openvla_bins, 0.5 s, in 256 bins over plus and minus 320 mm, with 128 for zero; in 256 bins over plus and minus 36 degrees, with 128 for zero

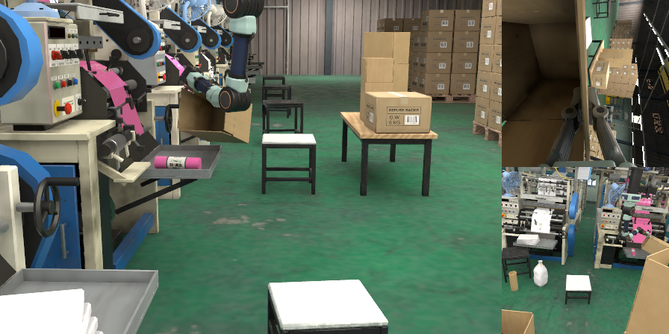R -183 -347 2746, 30 12 95, 9 -99 10, 4. Base. Camera 1017, 0 -98 -20

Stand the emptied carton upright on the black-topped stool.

172 121 125 74 163 163 0 128 128 128
